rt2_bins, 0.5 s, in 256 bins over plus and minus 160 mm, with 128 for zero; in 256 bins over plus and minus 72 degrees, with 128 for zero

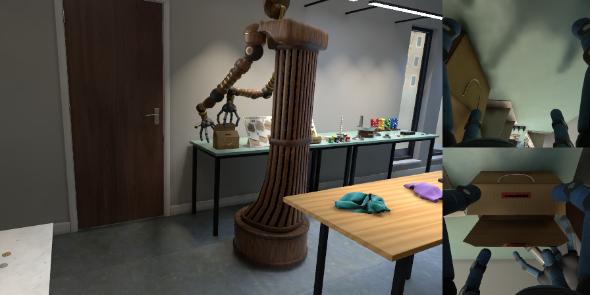R 515 -51 223, 13 -7 -99, 93 34 10, 140, tips 0 -79 179, 80 0 179, 0 80 179, -80 0 179. L 696 -57 83, -23 -31 -92, 90 29 -33, 195, tips 0 110 179, 110 0 179, 0 -110 179, -110 0 179. Base. Camera -1118 2056 557, 61 -76 -20, -77 -63 3

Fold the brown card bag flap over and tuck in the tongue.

0 128 128 126 129 131 128 72 128 128 128 128 128 128 128 128 128 128 128 128 125 130 119 128 128 128 0 128 128 128 128 128 128 128 128 128 128 128 128 128 128 128
